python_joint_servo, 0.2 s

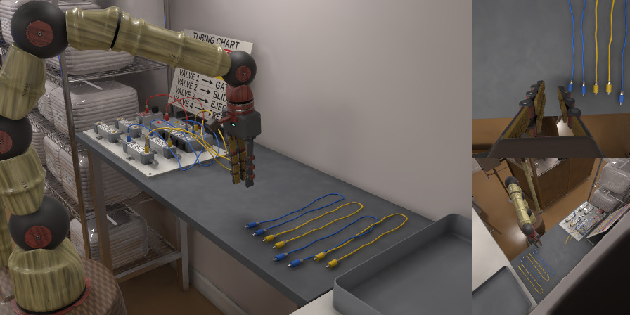R joints 19 -11 27 93 3 65 -21, 499 -143 116, 9 2 -100, 3 -100 -2, 24. Torso joints 41. Camera -170 -1027 635, 54 75 -39, 81 -59 0
arm.servo_j([0.325, -0.187, 0.474, 1.629, 0.052, 1.142, -0.373])
arm.gripper.move(0.024)
torso.move(0.041)

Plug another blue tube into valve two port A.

arm.servo_j([0.368, -0.096, 0.500, 1.592, 0.016, 1.112, -0.387])
